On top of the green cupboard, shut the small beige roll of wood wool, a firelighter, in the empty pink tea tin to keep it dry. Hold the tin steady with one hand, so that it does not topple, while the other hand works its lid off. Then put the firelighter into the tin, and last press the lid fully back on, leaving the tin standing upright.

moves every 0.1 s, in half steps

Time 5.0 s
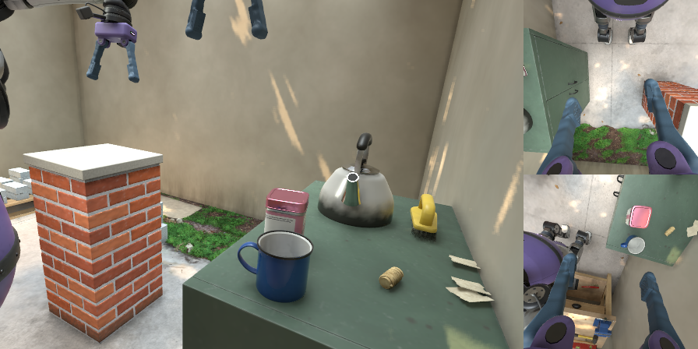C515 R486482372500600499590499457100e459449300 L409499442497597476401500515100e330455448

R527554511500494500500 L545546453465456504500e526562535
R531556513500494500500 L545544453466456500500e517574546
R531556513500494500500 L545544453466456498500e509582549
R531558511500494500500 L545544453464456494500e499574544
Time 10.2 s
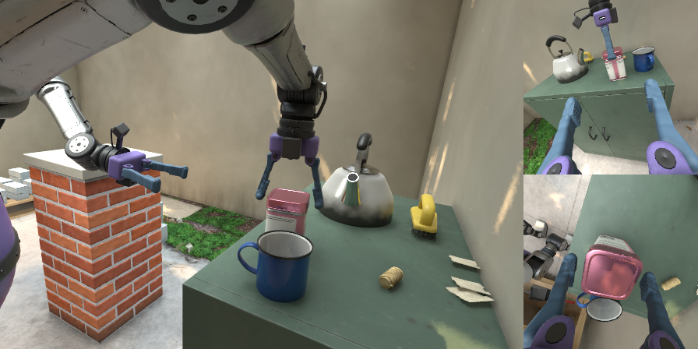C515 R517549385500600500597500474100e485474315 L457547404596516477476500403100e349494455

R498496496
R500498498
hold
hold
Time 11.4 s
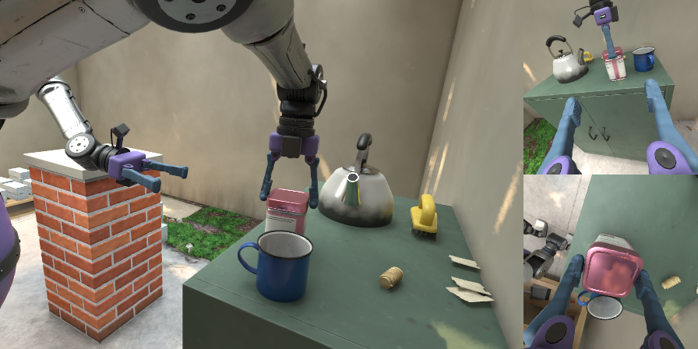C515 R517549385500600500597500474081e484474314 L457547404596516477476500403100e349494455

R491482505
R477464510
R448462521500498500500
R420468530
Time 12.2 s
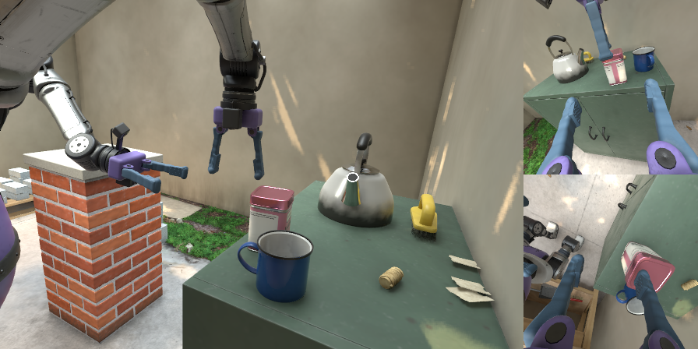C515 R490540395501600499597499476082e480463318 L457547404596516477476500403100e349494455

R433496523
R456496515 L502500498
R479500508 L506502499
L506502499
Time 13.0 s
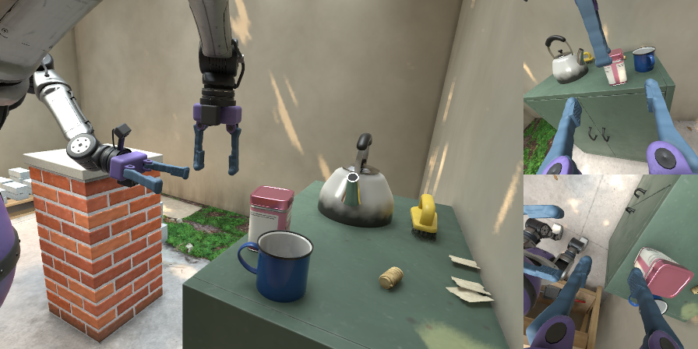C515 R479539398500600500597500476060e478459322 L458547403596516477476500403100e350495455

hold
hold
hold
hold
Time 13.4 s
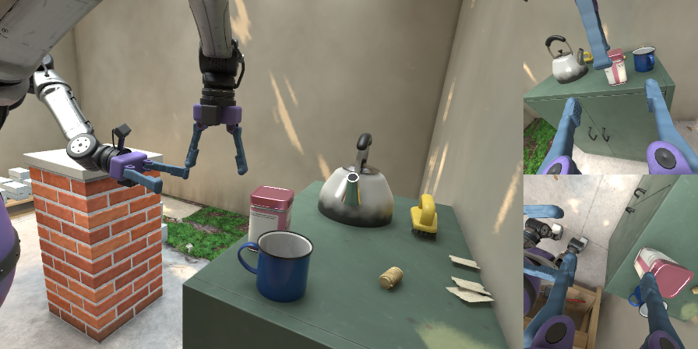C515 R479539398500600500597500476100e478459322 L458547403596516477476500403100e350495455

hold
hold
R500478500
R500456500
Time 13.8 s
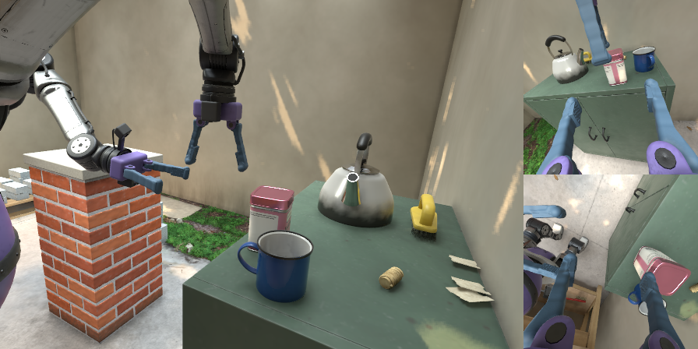C515 R479536398500600500597500476100e478459321 L458547403596516477476500403100e350495455

R500452500
R498462500
R500480500
R500494500
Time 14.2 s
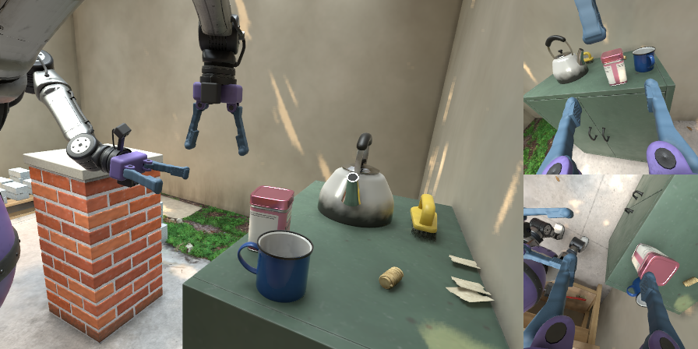C515 R479529398500600500597500476100e476457320 L458547403596516477476500403100e350495455

hold
hold
R517504494
R538506486500502500500
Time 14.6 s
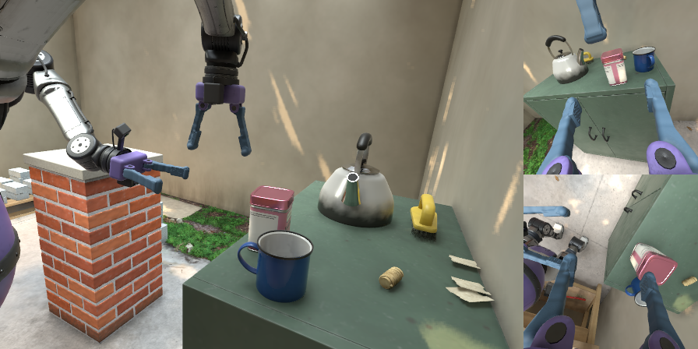C515 R482530397500600500597500476100e476458319 L457547403596516477476500403100e350495455

R556510480500504500500
R569510475500504500500
R578512470500506500500
R580512468500506500500e510522485
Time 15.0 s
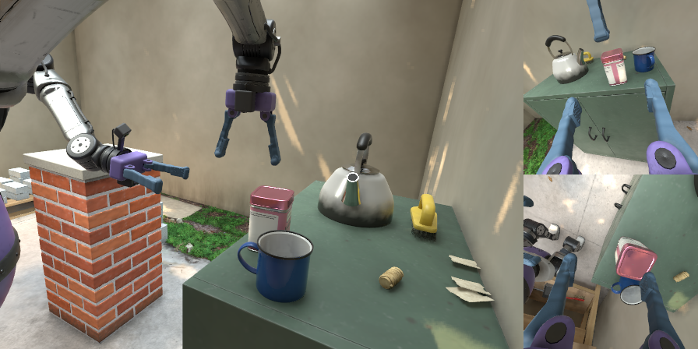C515 R498532392499600500596501472100e479464315 L458547403596516477476500403100e350495455

R571512471498504500500
R559508478498504498500
R540506486
R525504491
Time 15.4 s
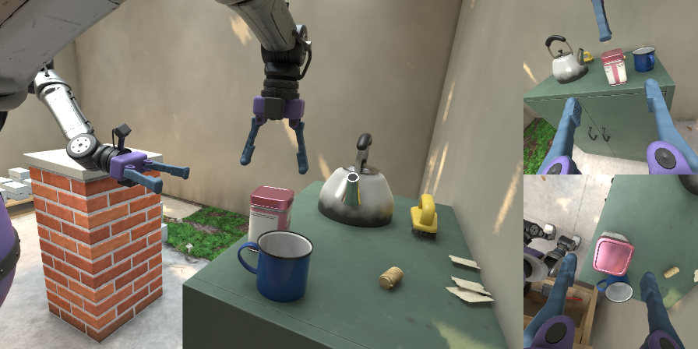C515 R509534387500600500595500470100e481467313 L458547403596516477476500403100e350495455

R513502495
hold
hold
R500518500
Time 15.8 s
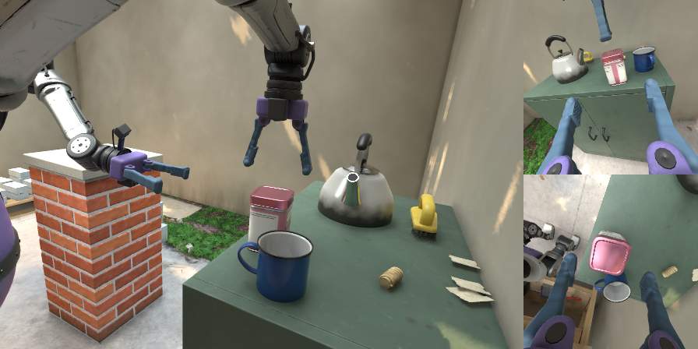C515 R510534387500600500595500470100e481467313 L458547403596516477476500403100e350495455

R502536498
R502550498
R502554500500498500500
R500544500
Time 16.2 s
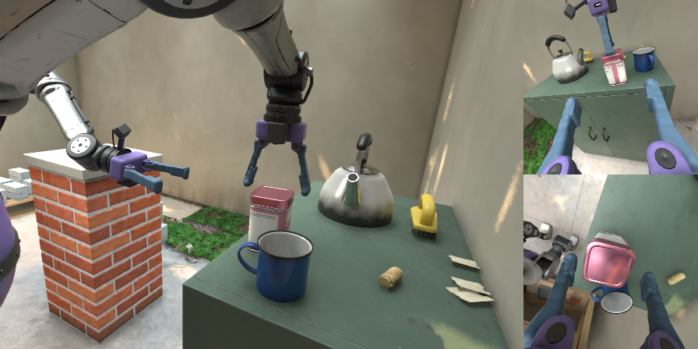C515 R510545387500600499596500471100e483471314 L458547403596516477476500403100e350495455

R500530500
R500520500
R500512500
R500506500
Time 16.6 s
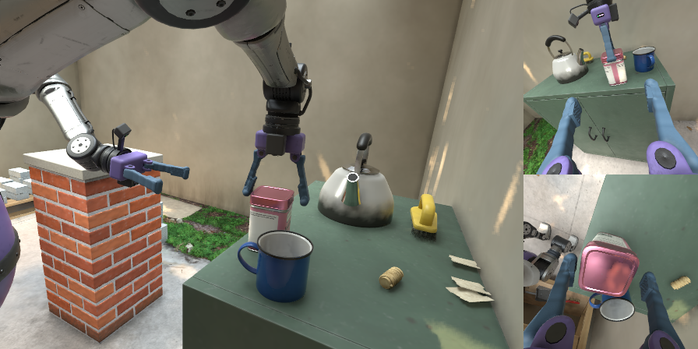C515 R510549387500600500596500471100e484473314 L458547403596516477476500403100e350495455

hold
hold
R500500500500500500460
hold
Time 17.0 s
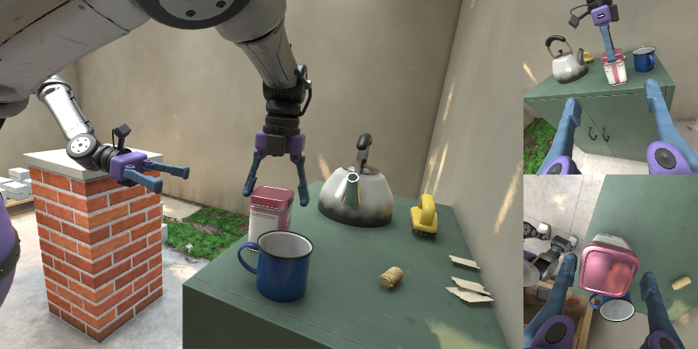C515 R510549387500600500596500471098e484473314 L458547403596516477476500403100e350495455

hold
hold
hold
hold
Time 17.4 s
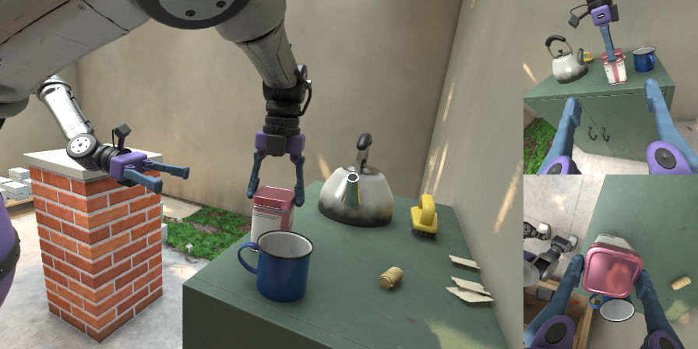C515 R510549387500600500596500471081e484473314 L458547403596516477476500403100e350495455

hold
hold
R494482503
R485466506
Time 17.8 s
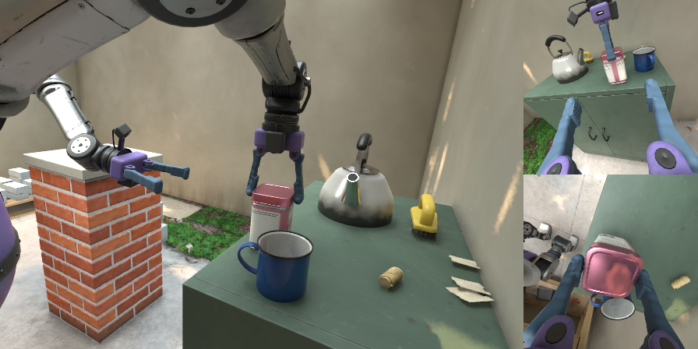C515 R510547387500600500596500471081e484473314 L458547403596516477476500403100e350495455

R460466516502498500500e488474503
R437474525500496500500
R420480532500494500500
R414486533
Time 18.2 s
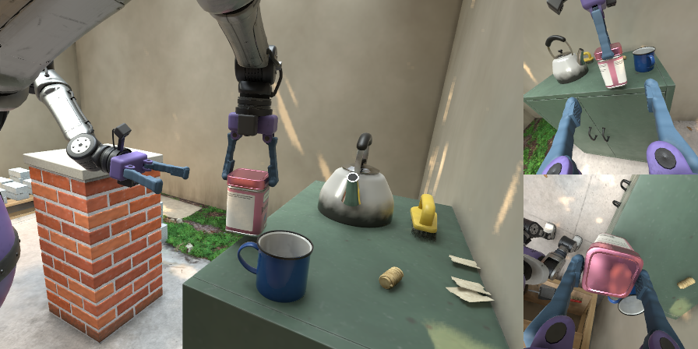C515 R495542393501600500597499474081e481466316 L458547403596516477476500403100e350495455

R416488529500496502500
R425488524500496502500
R446490520
R466494515502498502500 L502500498
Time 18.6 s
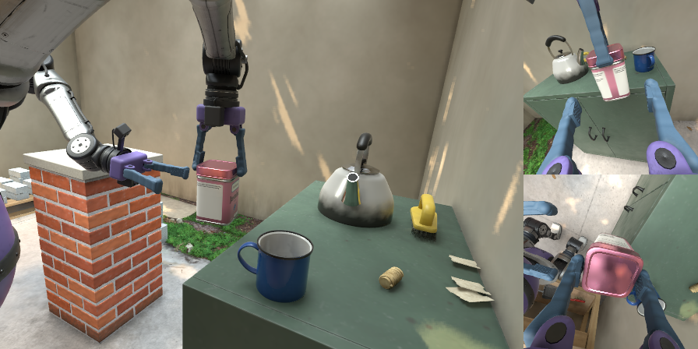C515 R480539397500600500597500476081e479461321 L458547403596516477476500403100e350495455

R483498508 L517502496
L535506492e517526488
L552510485e524544482
L564512483e535548470
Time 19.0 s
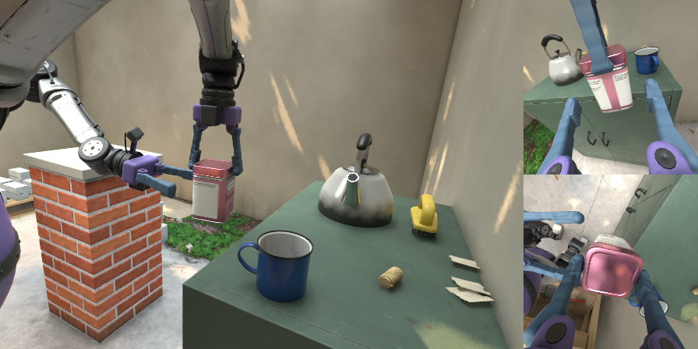C515 R479539398500600500597500476081e479461321 L467549401596516477476500403100e353500453

L566512483e538538462
L560510484e534538461
L544508487e521538474
Re496496502 L529504491
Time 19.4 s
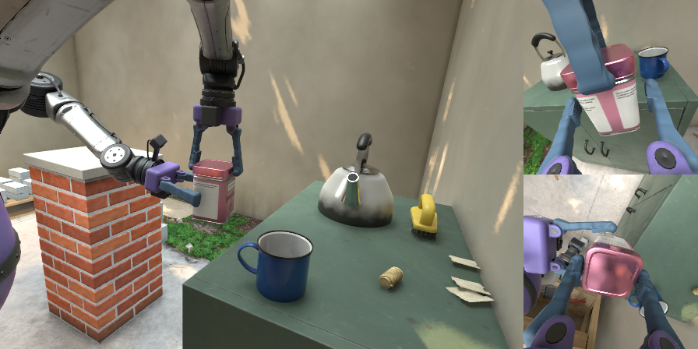C515 R479540398500600500597501477081e479461321 L478551398596516477476500403100e360509445

L519500496
L510502497
L506502499
hold
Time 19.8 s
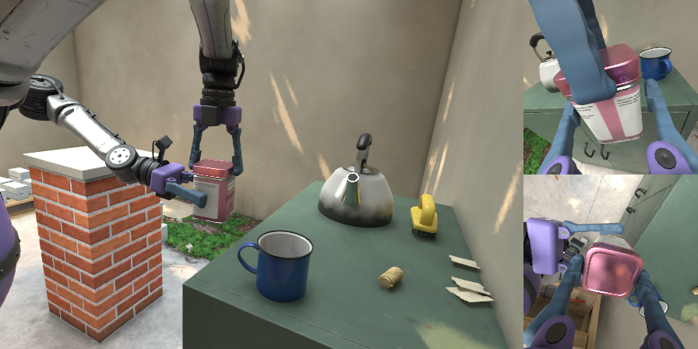C515 R479539398500600500597500477081e478460322 L481551398596516477476500403100e361511443

hold
R500498500 L498500500500500500460
L498500500500500500460
L500500500500500500460
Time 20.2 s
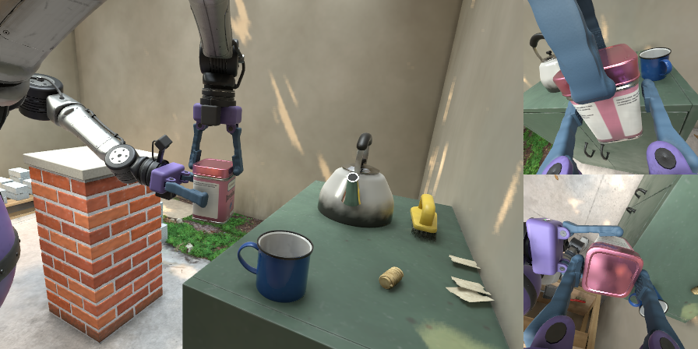C515 R479539398500600500597500476081e478460322 L481551398596516477476500403081e361511443

L500500500500500500460
hold
hold
hold
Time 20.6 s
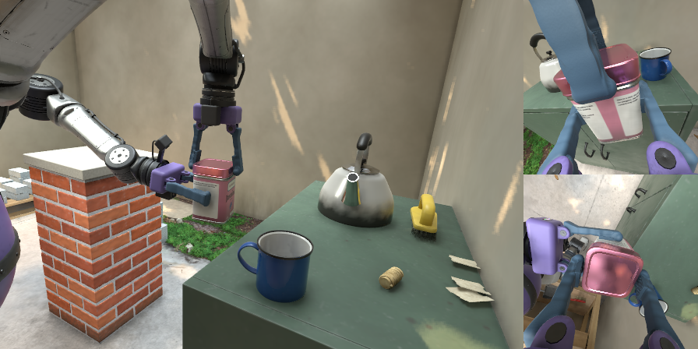C515 R479539398500600500597500477081e478460322 L481551398596516477476500403075e361511443

hold
R500496500
R500492500
R500488500
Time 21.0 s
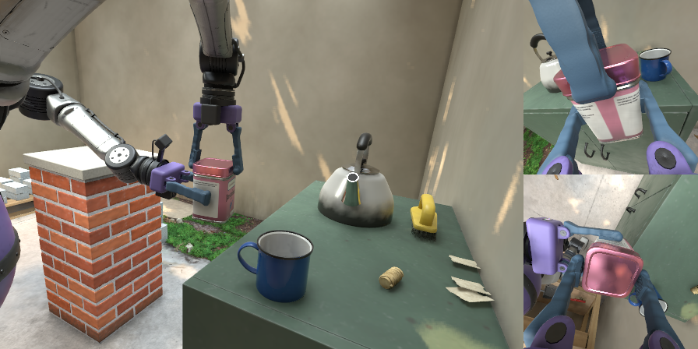C515 R479539398500600500597500477081e478460321 L481551398596516477476500403075e361511443

R500484500 L500504500
R500484500
R500484500
R500482500
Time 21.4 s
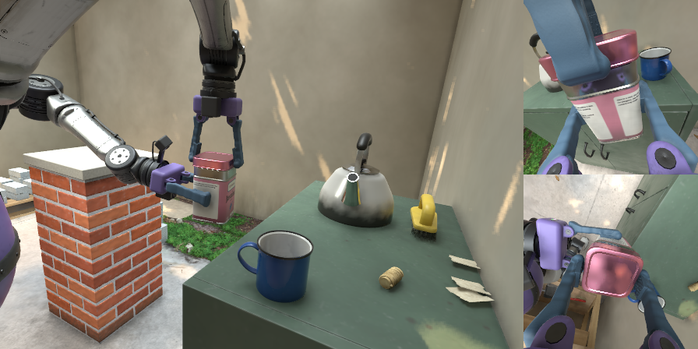C515 R479535398500600500597500476081e478459321 L481551398596516477476500403075e361511443

R500478500
R500480500
R500484500
R500490500
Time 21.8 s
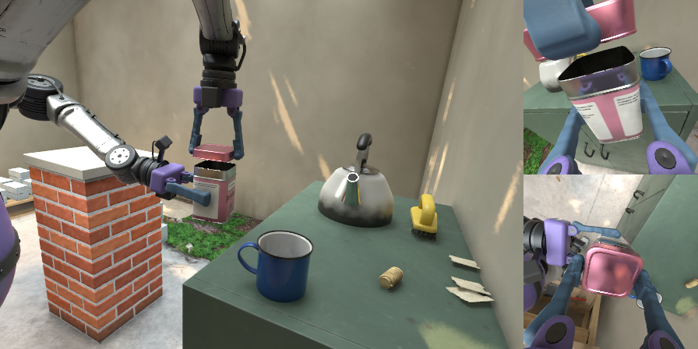C515 R479531398500600500597500476081e477458320 L481551398596516477476500403075e361511443

hold
hold
hold
R512486497500504500500
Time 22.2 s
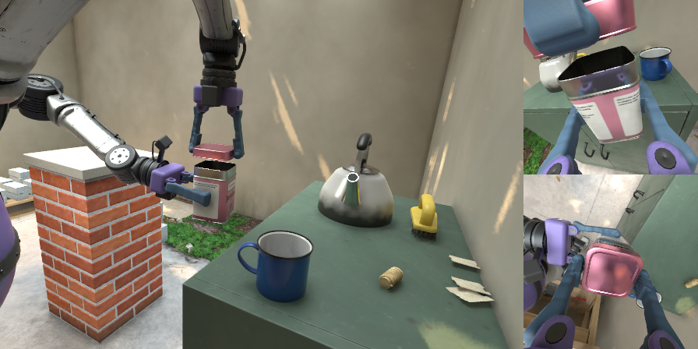C515 R480530398500600500597500476081e477458320 L481551398596516477476500403075e361511443

R531474493500506500500
R558478486500512500500
R581490480498520500500
R591506477498522500500
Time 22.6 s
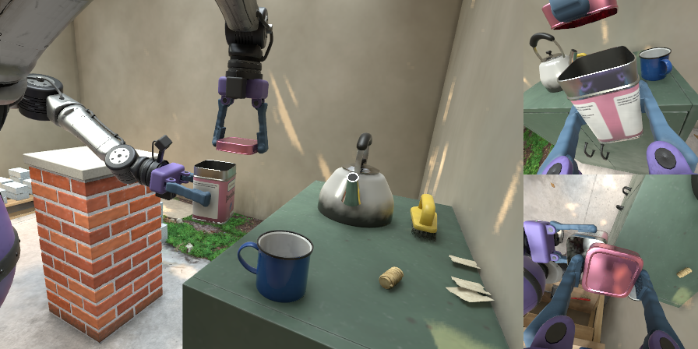C515 R494526395499600500594501465081e477460317 L481551398596516477476500403075e361511443

R593526476500522498500
R585546479500522498500
R574564484500524498500
R555580490498524498500e516522518
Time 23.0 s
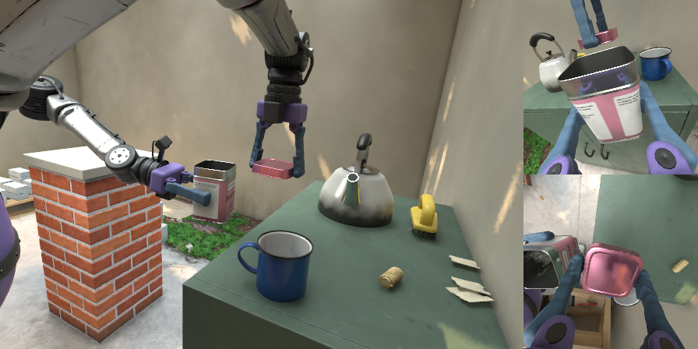C515 R511538391499600500586501449081e482466318 L481551398596516477476500403075e361511443

R537592494500524498500e516522520
R523600496500524498500
R514600497500522498500
R508596499500520498500
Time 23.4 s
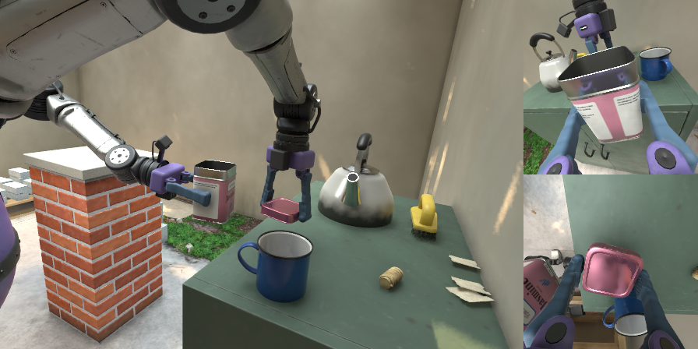C515 R516559390500600499576500435081e486472323 L481551398596516477476500403075e362511443

R504586500502516500500
R500564500502508500500
R500542500
R500524500
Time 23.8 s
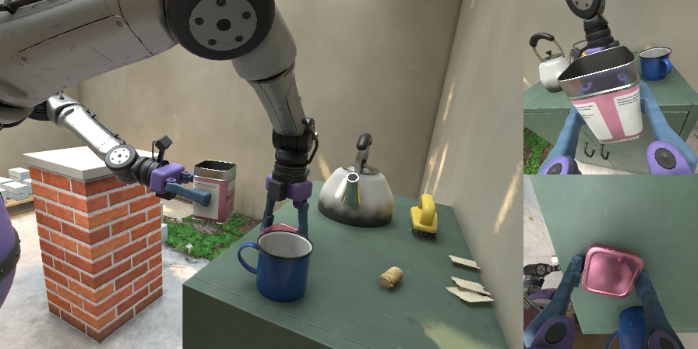C515 R517572390500600500572500431081e488477327 L481551398596516477476500403075e362511443

R500514500
R498508500
hold
hold
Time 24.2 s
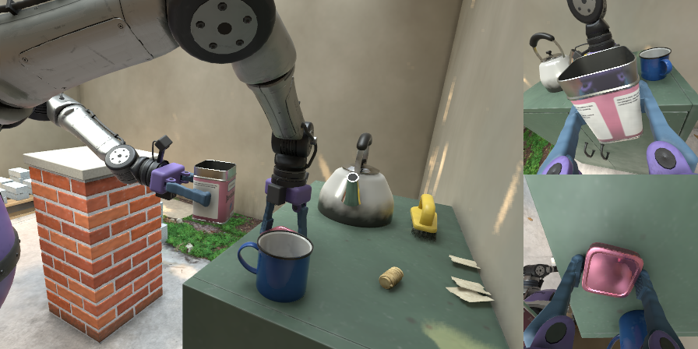C515 R516574390500600500572500431081e489478327 L481551398596516477476500403075e361511443

hold
R500500500500500500519
hold
hold
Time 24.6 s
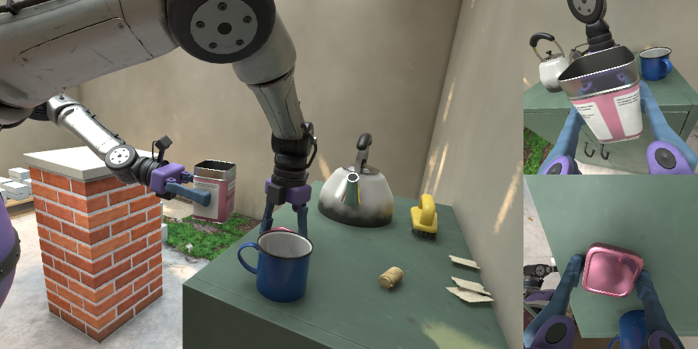C515 R516574390500600500572500431093e489478327 L481551398596516477476500403075e361511443

hold
hold
hold
R500498500
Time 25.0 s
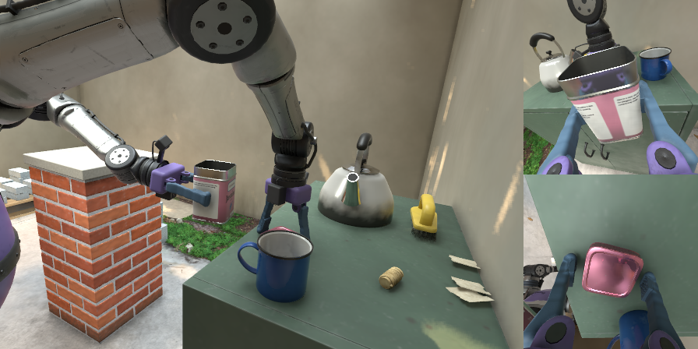C515 R516574390500600500572500431100e489478327 L481551398596516477476500403075e361511443

R500480500
R504460496e493484489
R522452484500502500500e492486481
R541454470500504500486
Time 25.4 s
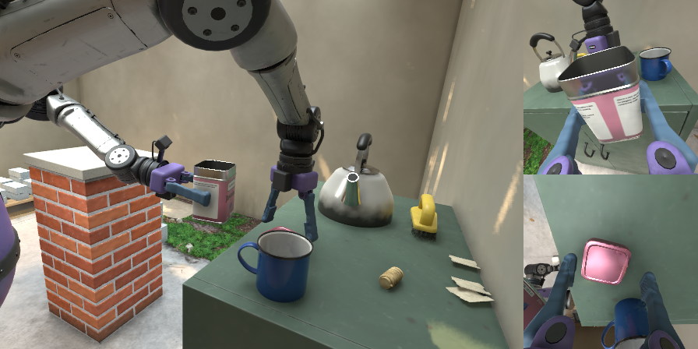C515 R520565388500600500572500430100e487475324 L481551398596516477476500403075e362511443

R561462454500504500500
R574466446500504500472
R579472440498506500500
R579474440498506500484
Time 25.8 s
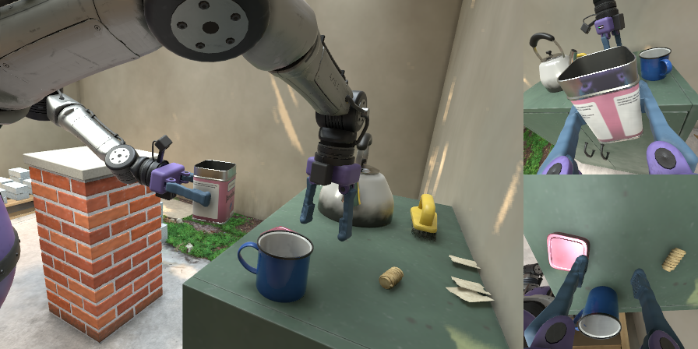C515 R536558376500600500569500428065e487479318 L481551398596516477476500403075e361511443

R581478440498506500500e504512500
R581484438500506500500e505510509
R577494442500506498500
R568504449498506498500
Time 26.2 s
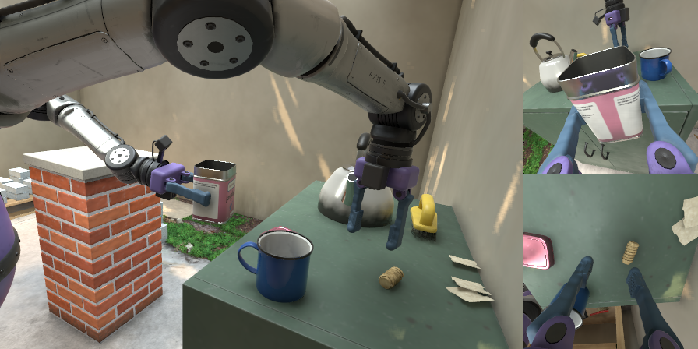C515 R554555364499600501566501424056e489482319 L481551398596516477476500403075e361511443

R548514465
R526518481
R511512493
R504504498
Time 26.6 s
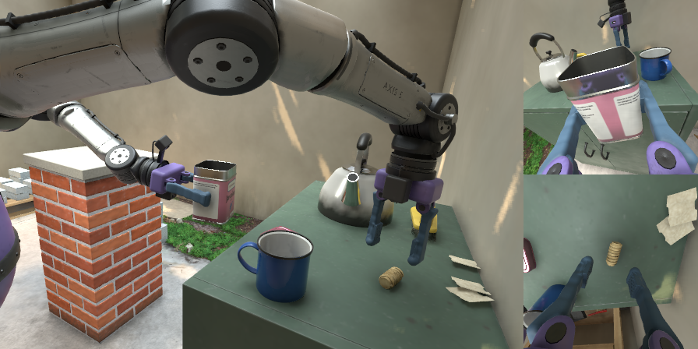C515 R559558360499600500565500424056e490485322 L481551398596516477476500403075e362511443

hold
hold
hold
R506516501500494500487
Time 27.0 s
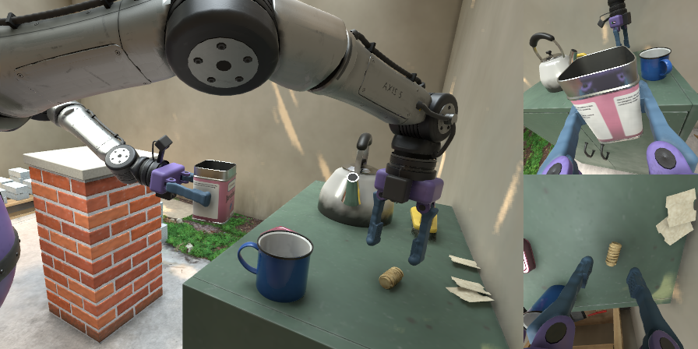C515 R559558360500600500565500424056e490485322 L481551398596516477476500403075e362511443

R514534503500490500484
R512548503
R508552503
R502542500
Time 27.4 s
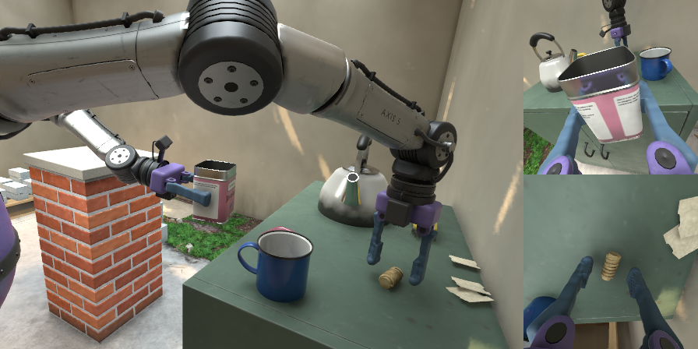C515 R561569360500600500568500427056e492490327 L481551398596516477476500403075e362511443

R502528500
R500518500
R500512500
hold
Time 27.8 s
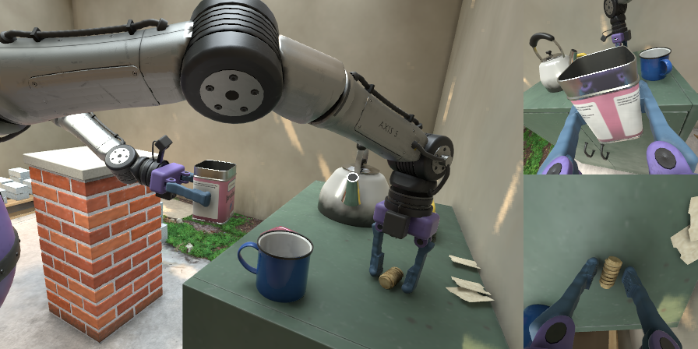C515 R561573361500600500568500427040e493492328 L481551398596516477476500403075e361511443

hold
R500500500500500500470
hold
hold
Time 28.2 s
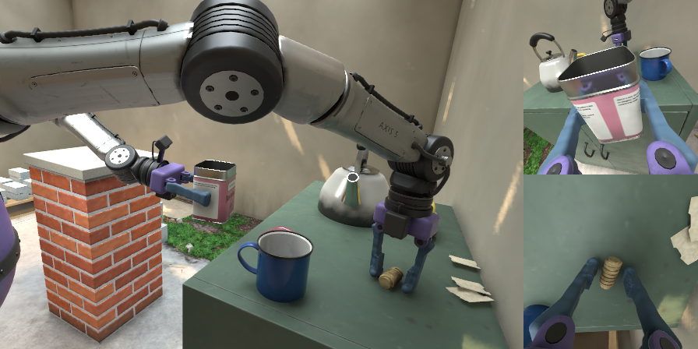C515 R561573361500600500568500427034e493492328 L481551398596516477476500403075e362511443

hold
hold
hold
hold
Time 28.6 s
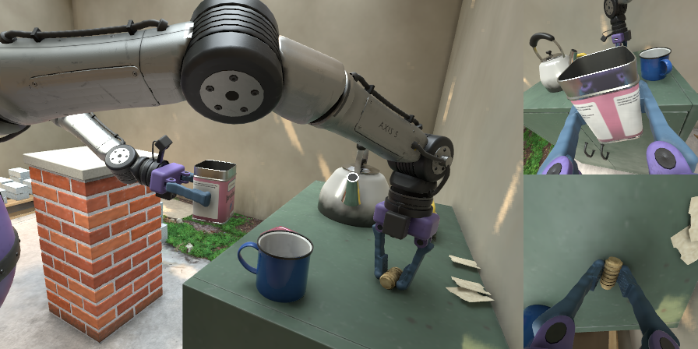C515 R561573361500600500568500427021e493492328 L481551398596516477476500403075e361511443

hold
R494480501
R483460506
R458446520500502500500e487472452
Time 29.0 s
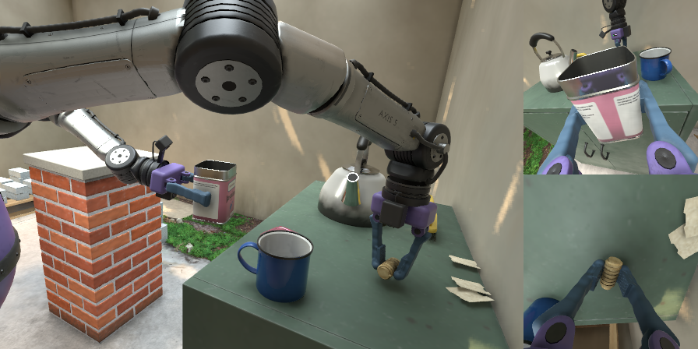C515 R559567362500600500568500427021e492490325 L481551398596516477476500403075e361511443

R436442531500506500500e482474440
R422442536500506502500
R415446539500506502500
R413448541500508502500
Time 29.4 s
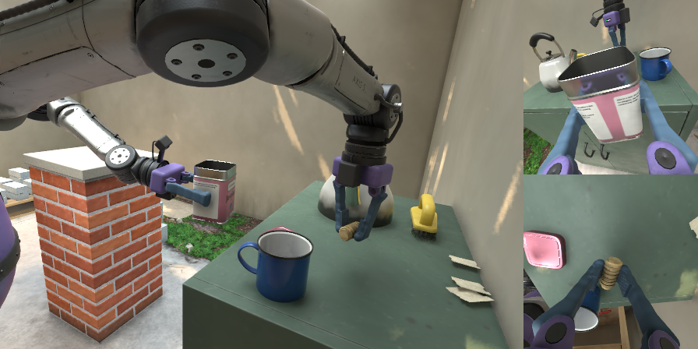C515 R541554370501600501564500424021e488485313 L481551398596516477476500403075e361511443

R411448541500508502500
R411448539500506502500e483466486
R411448539500506504500e485462494
R411448541500508504500e486462501
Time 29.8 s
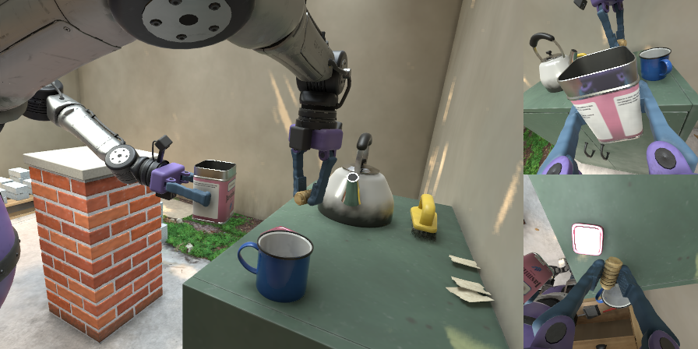C515 R522543378501600500560500420021e484478308 L481551398596516477476500403075e361511443

R411450541500508502500
R411454543500506502500
R409456545500506502500
R407464546500508502500
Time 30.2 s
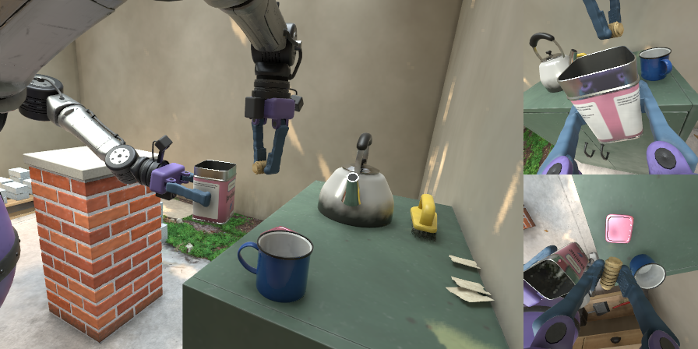C515 R505534386501600500557499418021e481469310 L481551398596516477476500403075e361511443

R404470548500508502500
R406480548500506502500
R413492545502504502500
R434516533e491474531
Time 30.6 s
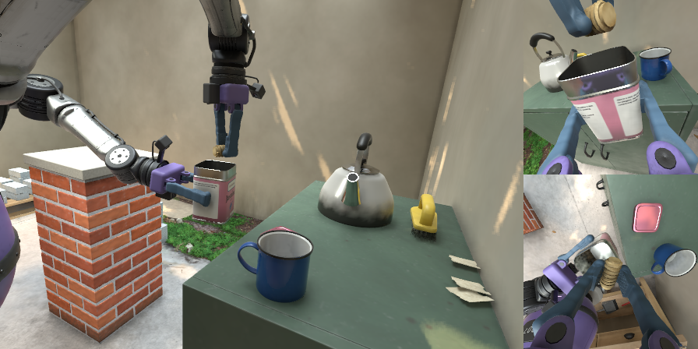C515 R483530396501600500552499415021e477460317 L481551398596516477476500403075e362511443

R460536520
R481550510
R494556503
R500558500
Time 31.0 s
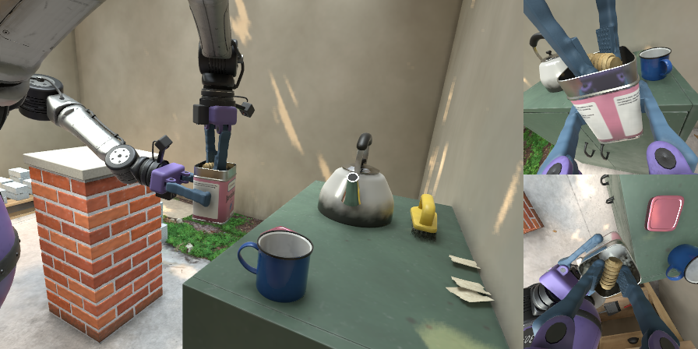C515 R479541398500600500552500415021e478460322 L481551398596516477476500403075e362511443

R500556500
R500546500
R500532500
R500516500
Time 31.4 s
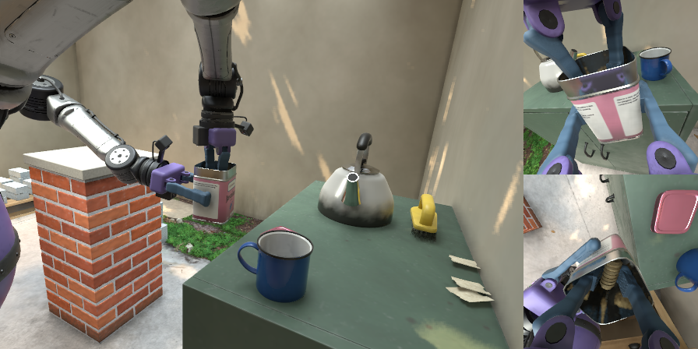C515 R479550398500600500552500415021e481462324 L481551398596516477476500403075e361511443

hold
hold
R500500500500502500510
hold
